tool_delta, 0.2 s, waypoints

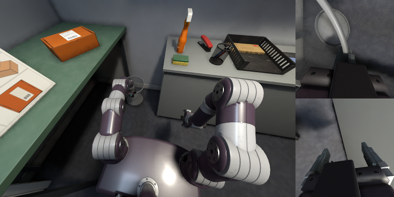R 274 686 311, 10 86 50, 18 -51 84, 94. L -160 841 635, 0 98 18, 4 18 -98, 11. Base. Head 12 54. Camera 1112, 0 81 58, 100 0 0

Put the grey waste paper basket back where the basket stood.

R500500500500500500500 L498523494502500500489 B500500500
